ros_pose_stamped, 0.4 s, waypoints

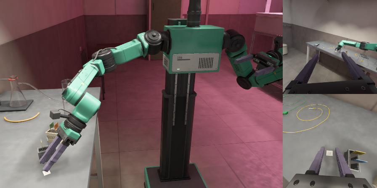R 514 -616 37, 34 -62 -71, -88 -47 0, 36. L 370 109 292, 42 -90 -7, -86 -42 30, 80. Camera 1136 -383 510, -92 11 -37, 12 99 0
right_pose: {position: {x: 0.5136, y: -0.6161, z: 0.0367}, orientation: {x: 0.793, y: -0.475, z: 0.329, w: 0.196}}
right_gripper: {position: 0.0363}
left_pose: {position: {x: 0.3703, y: 0.1090, z: 0.2920}, orientation: {x: 0.670, y: -0.295, z: 0.511, w: 0.450}}
left_gripper: {position: 0.0800}

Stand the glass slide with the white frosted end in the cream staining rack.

right_pose: {position: {x: 0.5127, y: -0.6157, z: 0.0324}, orientation: {x: 0.793, y: -0.474, z: 0.330, w: 0.195}}
left_pose: {position: {x: 0.3700, y: 0.1090, z: 0.2921}, orientation: {x: 0.669, y: -0.295, z: 0.512, w: 0.450}}
